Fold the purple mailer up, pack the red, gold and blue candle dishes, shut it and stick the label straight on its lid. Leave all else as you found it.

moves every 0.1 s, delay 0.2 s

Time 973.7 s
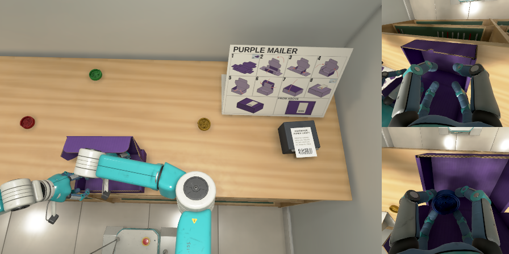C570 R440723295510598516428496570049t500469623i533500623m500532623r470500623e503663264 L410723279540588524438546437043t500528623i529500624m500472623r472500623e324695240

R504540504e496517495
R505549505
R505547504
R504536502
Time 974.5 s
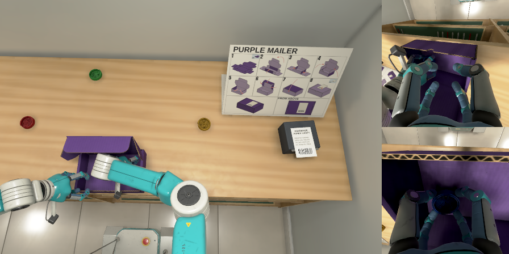C570 R443750297510598515429497570049t500469623i533500623m500532623r470500623e499676260 L410723279540588524438546437043t500528623i529500624m500472623r472500623e324695240

Rt500499500i501500500m500501500r499500500
Rt500498500i503500501m500502500r498500500
R500499499t500497500i505500501m500503500r497500500
Rt500496500i506500501m500504500r497500500
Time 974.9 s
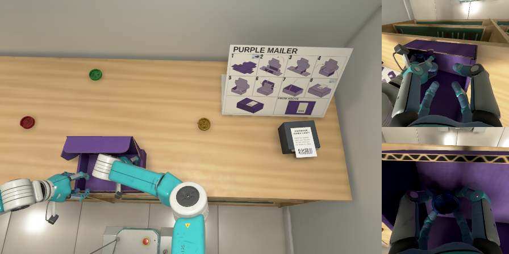C570 R443750298510598515429497570052t500468623i533500622m500533624r468500623e499676259 L410723279540588524438546437043t500528623i529500624m500472623r472500623e324695240

R500499499t500494500i509500501m500505500r494500500
Ri511500501
Ri512500501
R500496498i512500501
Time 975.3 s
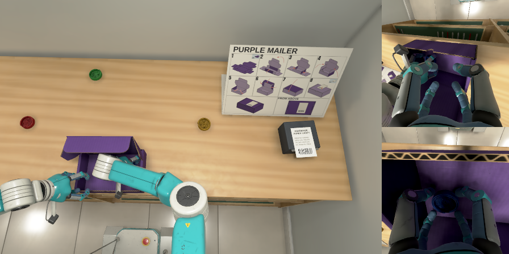C570 R443750298510598515429497570063t500462623i535500623m500538623r462500623e499676259 L410723279540588524438546437043t500528623i529500624m500472623r472500623e324695240

R498480497i512500501
R496461496i508500500
R495450495i497500500e506475510
R495450493i493500500e505475509
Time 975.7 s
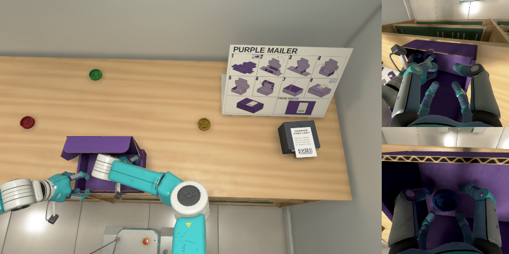C570 R442742297510598516429496570065t500461623i547500624m500539623r461500623e501672261 L410723279540588524438546437043t500528623i529500624m500472623r472500623e324695240

R495458484e506481506
R498468473500501500500t500499500i497500500m500502500r499500500
R508480467502505503500
R521492467506511507500t500496500i503500500m500504500r496500500
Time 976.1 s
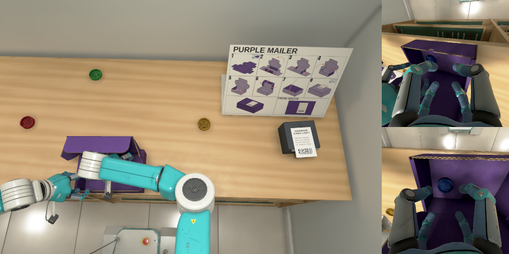C570 R440725292510598516428496570065t500461623i541500624m500539623r461500623e504664264 L410723279540588524438546437043t500528623i529500624m500472623r472500623e324695240

R543503478512522514500t500496500m500504500r496500500
R562507492517531521500t500496500r496500500
R567507505518534524500t500494500i505500500m500506500r494500500
R564504514518534523500t500496500i504500500m500504500r496500500
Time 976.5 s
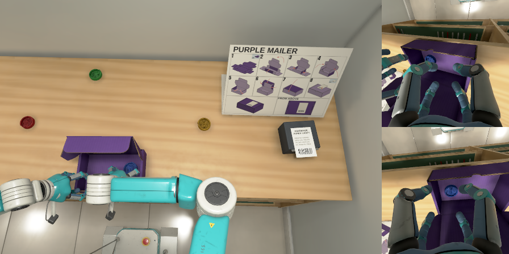C570 R453723282500596529450475583072t500457623i543500624m500543623r458500623e529669254 L410723279540588524438546437043t500528623i529500624m500472623r472500623e324695240

R559502525518533521500t500493500i507500500m500507500r493500500
R555502535518531520500t500497500i504500500m500504500r496500500e537505455
R551502543516528518500t500493500i508500500m500508500r492500500
R545502548515526517500t500496500i504500500m500504500r496500500
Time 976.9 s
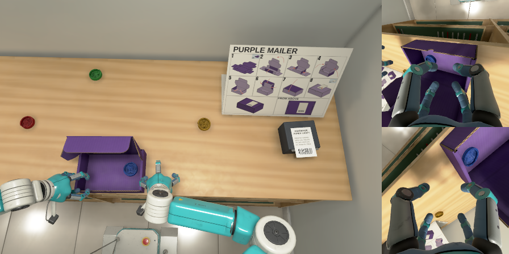C570 R484725293492580560514441580085t500450623i549500624m500549624r451500623e553673231 L410723279540588524438546437043t500528623i529500624m500472623r472500623e324695240

R540503553514525516500t500493500i508500500m500508500r492500500
R535504556513523515500t500497500i504500500m500504500r496500500e489519499
R528505554511519512500t500494500i507500500m500507500r493500500e483519508
R522506551510516510500t500497500i503500500m500503500r497500500e478519513
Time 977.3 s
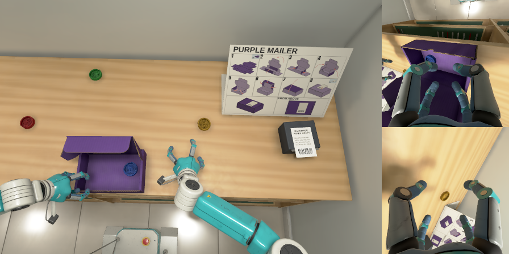C570 R501726313499566575551436557097t500445623i555500624m500555624r445500624e554679225 L410723279540588524438546437043t500528623i529500624m500472623r472500623e324695240

R517508549509514509500t500494499i506500499m500506499r494500499e473518517
R513507545507512508500t500496499
R506504527504507505500t500497500
hold
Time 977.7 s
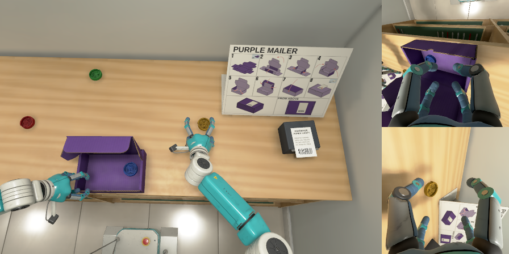C570 R512729335509555583572439533108t500439623i560500624m500561623r439500623e544686232 L410723279540588524438546437043t500528623i529500624m500472623r472500623e324695240

R499498500
hold
R500501502
R505513512
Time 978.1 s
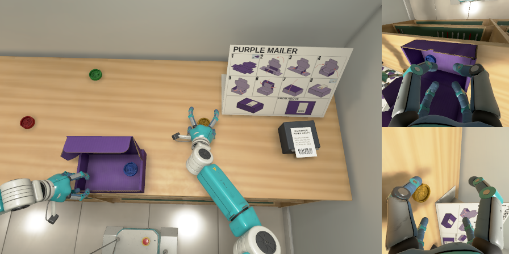C570 R513730339510553584575440529112t500437623i563500623m500563623r437500623e542687233 L410723279540588524438546437043t500528623i529500624m500472623r472500623e324695240

R510524520
R507525519
R503518514
R501511508
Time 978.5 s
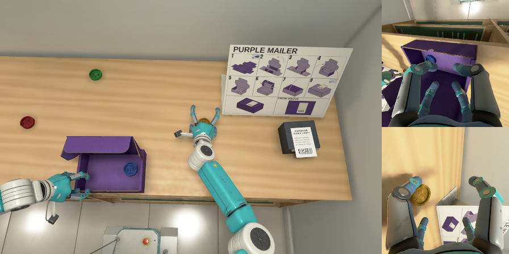C570 R516739346510553584575440529112t500437623i563500623m500563623r437500623e535689237 L410723279540588524438546437043t500528623i529500624m500472623r472500623e324695240

R501506504t500505500i495500500m500495500r505500500
R500505501t500506500i494500500m500494500r506500500
R499505498t500509500i491500500m500490500r510500500
R499504495t500509500i487500500m500487500r513500500
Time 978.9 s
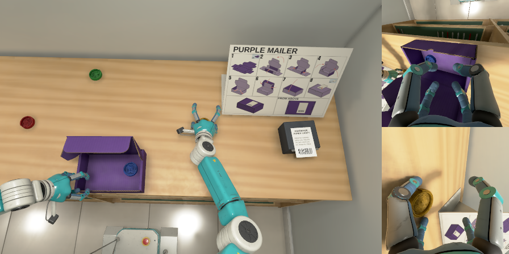C570 R516744349510553584575440529105t500441623i559500623m500559623r441500623e531690239 L410723279540588524438546437043t500528623i529500624m500472623r472500623e324695240

R500503495t500507500m500494500r506500500
R501502497t500505500i494500500m500494500r506500500
Rt500504500i497500500m500496500r504500500
R500499499t500496500i494500500m500493500r507500500
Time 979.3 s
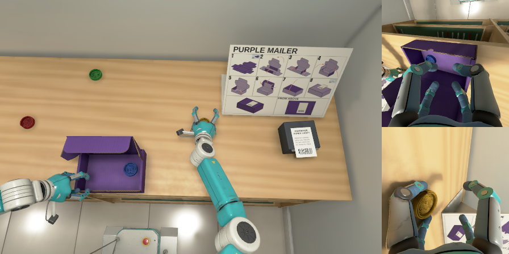C570 R516745348510553584575440529086t500451623i548500623m500550623r450500623e531692238 L410723279540588524438546437043t500528623i529500624m500472623r472500623e324695240

Rt500501500i487500499m500487499r513500499
Rt500502500i487500499m500487499r514500499
Rt500506500i488500499m500488499r514500499
R499495497t500508499i491500499m500490499r512500499e505498499
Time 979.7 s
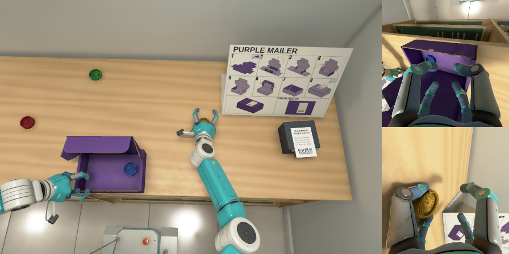C570 R516745348510553584575440529076t500452623i540500623m500541622r457500623e531692238 L410723279540588524438546437043t500528623i529500624m500472623r472500623e324695240

R499490493t500509499i492500499m500492499r512500499e510497496
R499479486i495500499e519495490
R498473480m500498500e524493486
R499480486
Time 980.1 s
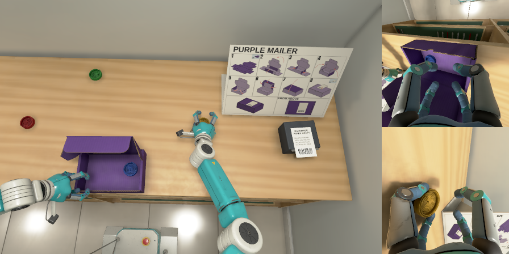C570 R516743346510553584575440529064t500452623i529500621m500529621r461500623e535690236 L410723279540588524438546437043t500528623i529500624m500472623r472500623e324695240

hold
R499498500r511499498
Rr511498498
R498494498r511498498 L496498499502500501500
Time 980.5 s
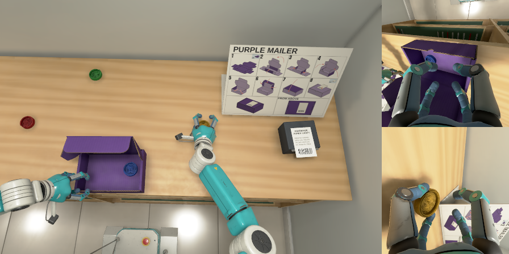C570 R515736341510553584575440529062t500453623i528500621m500528621r461500623e539689233 L410723279540588524438546437043t500528623i529500624m500472623r472500623e324695240

R489475492499500501500r511498498 L475495498512497504500
R479454485497499501500r511498498 L453492498522494508500
R471445480496498501500r511498498e516479504 L442493497527493510500
R469448476496498502500r511497498e512480506 L441497497528493510500
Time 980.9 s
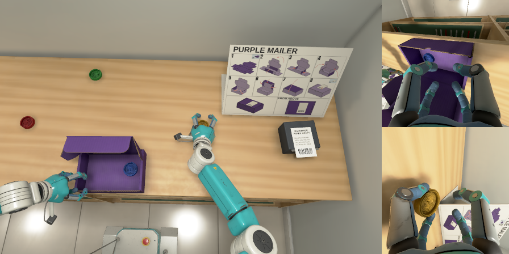C570 R512729339510554583575441530062t500453623i527500621m500528621r461500623e543686233 L403722280536586536437550440043t500528623i529500624m500472623r472500623e315694235

R467451474496498502500r511497498e507483507 L443501498527493510500
R465454472496498502500r511497498e501487509 L445504499526493510500
R461458469496498502500r511497498e496490511 L450506499524494509500
R459462467496498502500r511497498e491493514 L458507499521495508500
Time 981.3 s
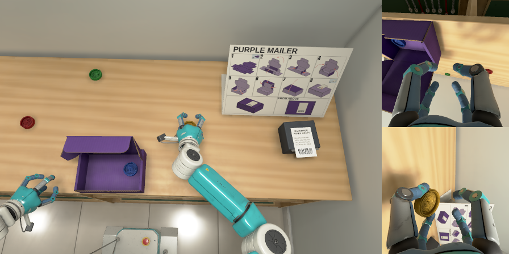C570 R496705327505560580576446536062t500453623i527500621m500528621r461500623e546678236 L374721280516565574434563459043t500528623i529500624m500472623r472500623e298691215

R457469466497498502500r511496498e484497517 L475505499513497505500
R455475464497498501500r511496498
R452482463496498501500r510496498
R449489463496498502500r510496498
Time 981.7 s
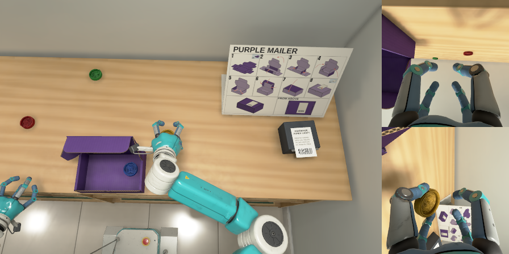C570 R479693314501563577576449541062t500453623i527500621m500528621r461500623e540677243 L362723280508550586431565469043t500528623i529500624m500472623r472500623e293690203

R448498464497498502500r510496498e459508519
R448505466497498501500r510496498
R447513471497498501500r510496498
R447522476497498501500r510496498
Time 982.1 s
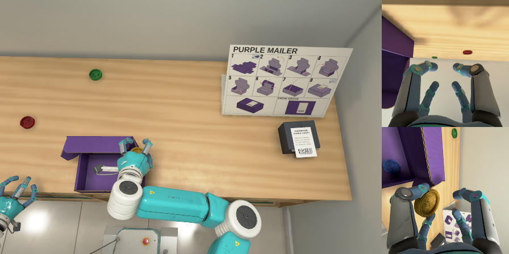C570 R456690298497567574576454546062t500453623i527500621m500528621r461500623e522681251 L362723280508550586431565469043t500528623i529500624m500472623r472500623e293690203

R451529481498499501500r510496498e458515500
R455534487498499501500r510496498e464513497
R461535494r510496498e470513494
R467534498499499501500r510496498e475512492
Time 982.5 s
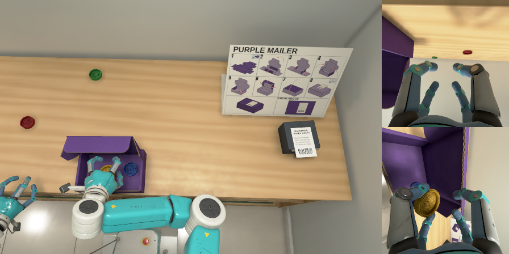C570 R434701289495570571576457549062t500453623i527500621m500528621r461500623e503687252 L362723280508550586431565468043t500528623i529500624m500472623r472500623e293690203

R470534502r510496498e479510492
R474533504499499501500r510496498e480509493
R484521503r510496498
Rr510496498
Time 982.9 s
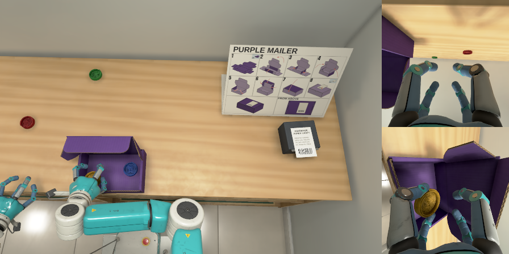C570 R418719290493572569576458550062t500453623i527500621m500528621r461500623e492692249 L362724280508550586431565468043t500528623i529500624m500472623r472500623e293690203

Rr510496498
Rr510496498
Rr510496498
Rr510496498
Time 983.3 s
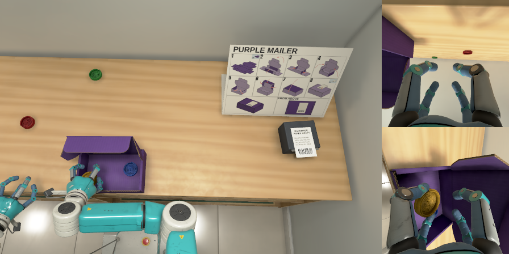C570 R417721290493572569576459551062t500453623i527500621m500528621r461500623e491693248 L362723280508550586431565469043t500528623i529500624m500472623r472500623e293690203

R500509505r510496498
R500528515r510496498
R498541521r510496498e496506494
R496544522r510496498e492505494
R496537519r510496498e490504495
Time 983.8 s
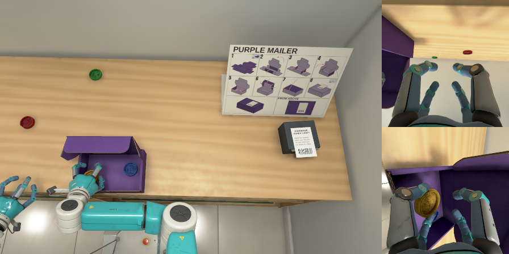C570 R417729294493572569576459551062t500453623i527500621m500528621r461500623e491694247 L362723280508550586431565469043t500528623i529500624m500472623r472500623e293690203

R498525512r510496498e492503496
R499513507r510496498e494502498
R500507504r510496498e496501499
R500502503t500504500r505498499e498500500
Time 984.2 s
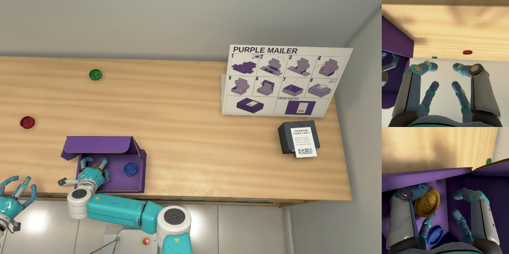C570 R415744302493572569576459551062t500453623i527500621m500528621r461500623e487696245 L362723280508550586431565468043t500528623i529500624m500472623r472500623e293690203

R500497503t500500501r500500501e499498502
R500494503500501500500t500498500i502500500m500502500r499500500
R500495501t500498500i503500500m500503500r498500500
R500497499t500497499i505500500m500505500r497500499
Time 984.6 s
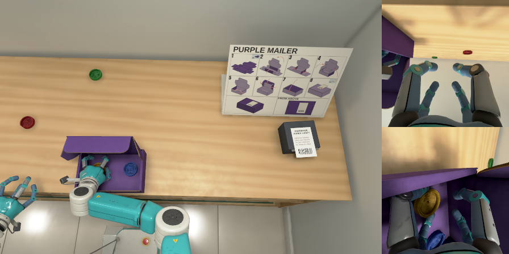C570 R415745303493572569576459551064t500451623i527500621m500528621r459500624e487695245 L362723280508550586431565468043t500528623i529500624m500472623r472500623e293690203

Rt500493500i513500501m500513501r491500500
Rt500488500i523500502m500522502r486500500
Rt500492500i521500502m500520501r489500500
Rt500499500r494500500
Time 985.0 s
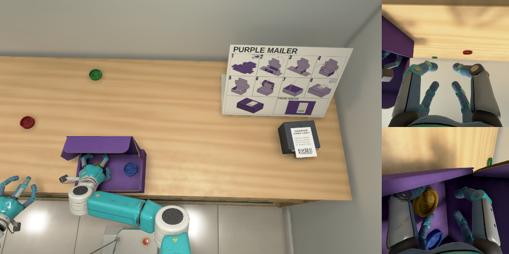C570 R415744303493572569576459550078t500445623i536500622m500537622r453500623e487695246 L362723280508550586431565468043t500528623i529500624m500472623r472500623e293690203

Rt500504500i507500500m500507500
R500497499t500505500 L499498500t500502500i501500500m500498500r498500500
R501485492t500504500 L495492510500494492500t500505500i505500500m500495500r495500500
R503468484 L490485524500486482500t500502500i502500500m500498500r498500500
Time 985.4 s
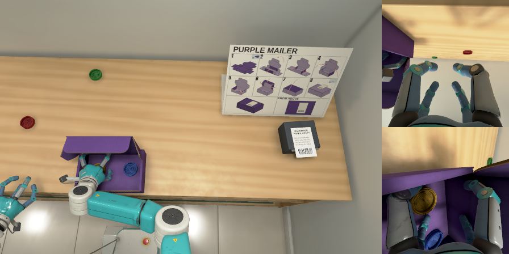C570 R415744303493572569576459550098t500442623i554500623m500554623r445500624e487695246 L362723280508550586431565468043t500528623i529500624m500472623r472500623e293689203

R505458480e513495507 L487485532500483476500t500508500i508500500m500491500r491500500
R505456480e510492508 L485490536501482475500t500501500i502500500m500498500r498500500
R504462477e506495505 L484495537501482477500t500509500i509500500m500490500r490500500
R503470472e502499501 L484499537500483478500t500501500i502500500m500498500r498500500
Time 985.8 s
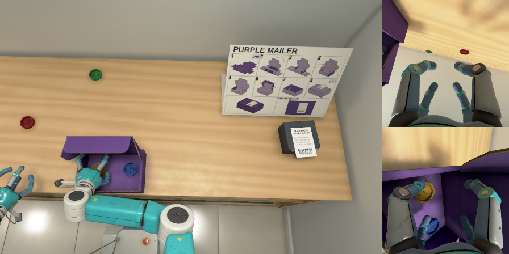C570 R417728296493572569576459550096t500445623i554500623m500555623r445500624e492693248 L357718293503548588464582456056t500535624i534500624m500466623r466500624e295692205

R502479463e500504497 L484504537500484478500t500509500i509500500m500491500r491500500
R501485456e497507493 L484506537501484479500t500501500i502500500m500498500r498500500
R500492467 L485508536501485480500t500509500i510500500m500491500r491500500
R500497486 L485509535500485480500t500502500i502500500m500498500r498500500
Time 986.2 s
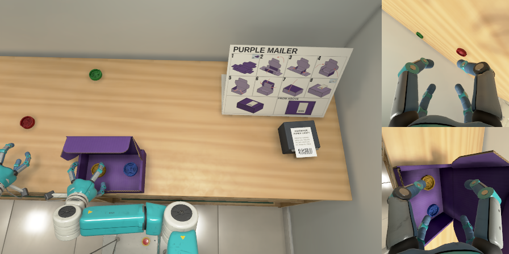C570 R418718280493572569576459550096t500445623i554500623m500555623r445500624e492694247 L350720310497548588505588452068t500541624i540500624m500459624r459500624e302698210

L485510535500485479500t500509499i510500499m500490499r490500499
L485511536500485479500t500502499i502500499m500497499r497500499
L485511534500485480500t500510500i510500500m500490500r490500500
L486510531500485481500t500505500i502500500m500498500r498500500
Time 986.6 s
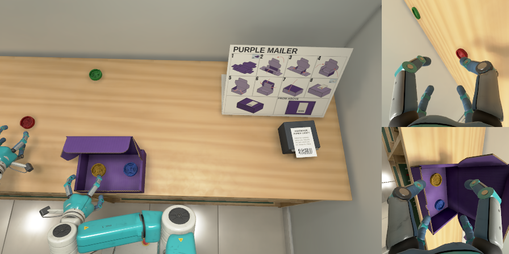C570 R418718277493572569576459550096t500445623i554500623m500555623r445500624e491695246 L343725326493550586543580457082t500548623i547500623m500453623r453500623e312703216

L488508528500485481500t500510500i510500500m500490500r490500500e520502520
L489507526501486482500t500511500i512500500m500488500r488500500
L492504517501491488500
hold
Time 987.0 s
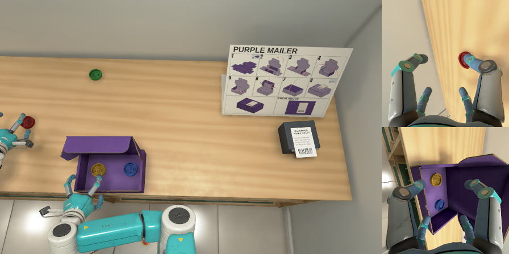C570 R418718277493572569576459550096t500445623i554500623m500555623r445500624e491695246 L338729338489553584569565468096t500556623i554500624m500446623r446500623e321704225

hold
hold
hold
L500498500500500500500
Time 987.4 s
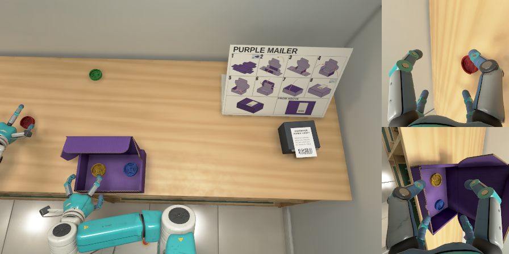C570 R418718277493572569576459550096t500445623i554500623m500555623r445500624e491695246 L337730341489553584575560472112t500563623i562500624m500438623r438500623e323705226

L499503504
L497517513
L497526519
L497524517
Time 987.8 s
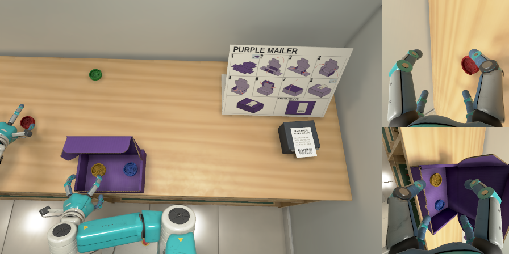C570 R418718277493572569576459550096t500445623i554500623m500555623r445500624e491695246 L336734344489553584575560472112t500563623i562500624m500437623r437500623e324704229

L498517512
R500498499 L499509506
L500505502t500494500i497500500m500504500r504500500
L500504499
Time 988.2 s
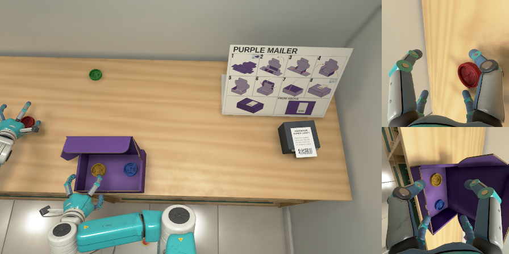C570 R418718277493572569576459550096t500445623i554500623m500555623r445500624e491695246 L335743350489553584575560472112t500563623i562500624m500438623r438500623e329703234

L500505497t500489500i490500500m500510500r510500500
L500505495t500491500i489500500m500511500r511500500
L500503496t500493500i490500500m500511500r511500500
Lt500496500i497500500m500504500r504500500
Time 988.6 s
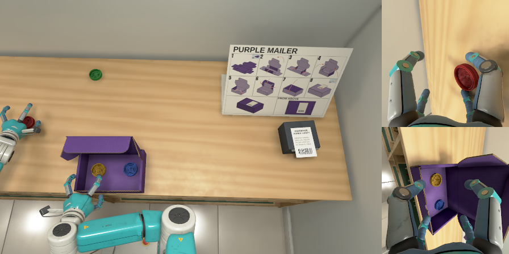C570 R418718277493572569576459550096t500445623i554500623m500555623r445500624e491695246 L335745349489553584575560472093t500552623i554500624m500446623r446500623e330703234

Lt500496500i496500500m500504500r504500500
Lt500495500i494500500m500506500r506500500
Lt500493500i489500500m500511500r511500500
Lt500492500i490500500m500505500r505500500
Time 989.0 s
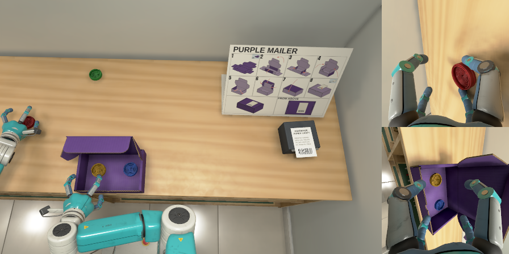C570 R418718277493572569576459550096t500445623i554500623m500555623r445500624e491695246 L335745349489553584575560472079t500546623i547500624m500454623r454500623e330704233

Lt500505500i495500500m500505500r498500500
Lt500499499i499500499r502500499
Lt500495499i495500499m500508499r510500499
L501498499t500490499i491500498m500510498r513500498
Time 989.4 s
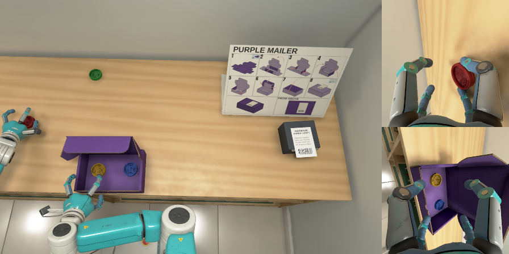C570 R418718277493572569576459550096t500445623i554500623m500555623r445500624e491695246 L335745349489553584575560472074t500547624i540500624m500460623r454500623e330704233

L501495497m500509498
L501491494t500490499i493500499m500507499r513500499
L501481487t500491499m500504499
L502472481e483503483
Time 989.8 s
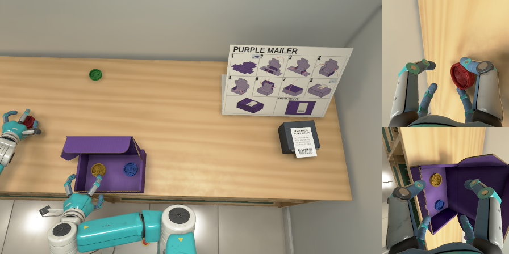C570 R418718277493572569576459550096t500445623i554500623m500555623r445500624e491695246 L336743347489553584575560472061t500544623i531500622m500470622r457500623e329704232

L502478485e486501488
L501491494e495501496
L500498499
hold
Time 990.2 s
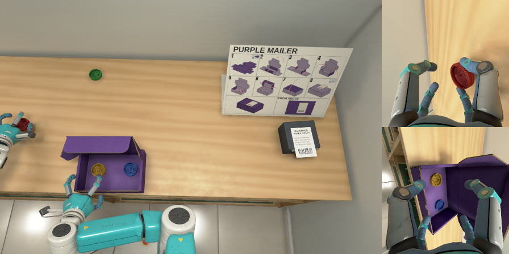C570 R418718277493572569576459550096t500445623i554500623m500555623r445500624e491695246 L336736342489553584575560472059t500544623i530500622m500471621r457500623e324705227

R500497499 L500498498
R497481503500495500500 L506492480496502500500
R493460508500490500500e499481516 L515485458490505499500
R490448510501487500500e498474520 L527477450490506499500
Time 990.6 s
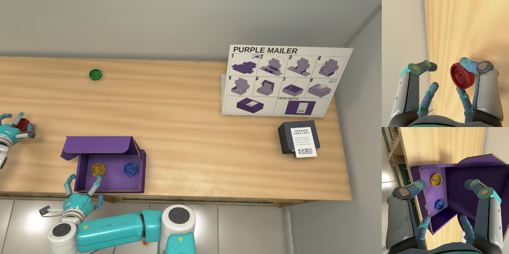C570 R417715278491572569575459552096t500445623i554500623m500555623r445500624e491694247 L337735339490555583575559470059t500544623i530500622m500471621r457500623e323706225

R489446511500487500500e497473520 L538470453492505500500
R490447513500486500500e497472519 L544467457494504500500
R490448514500485500500e498471518 L545467458494503499500
R489451513500485500500e498472515 L546469458495503499500
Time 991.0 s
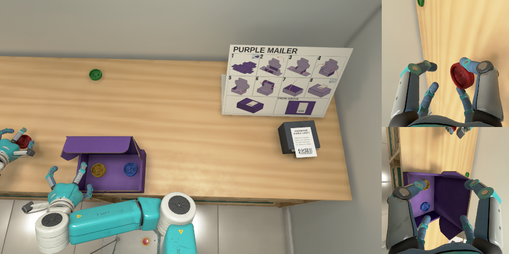C570 R412692283477572566563459566096t500445623i554500623m500555623r445500624e490682256 L352724318496565576572554457059t500544623i530500622m500471621r457500623e319707217

R489456513500485500500e498475512 L548471458496502500500
R493471508500490500500e499483508 L553477460497501500500e526508509
R498489503 L557485464497501500500e533509511
R500498500 L559493470498501500500e540509510
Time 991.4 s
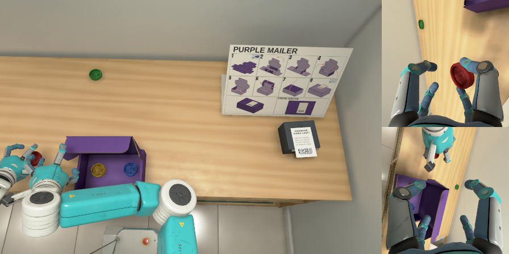C570 R408674288464572560547459578096t500445623i554500623m500555623r445500624e489671261 L376712298499570571571551451059t500544623i530500622m500471621r457500623e327711219

R500499499 L560499475499501500500e543508509
L557505480499501499500e541506506
L552508486499501499500e537504504
L548510489e535501503
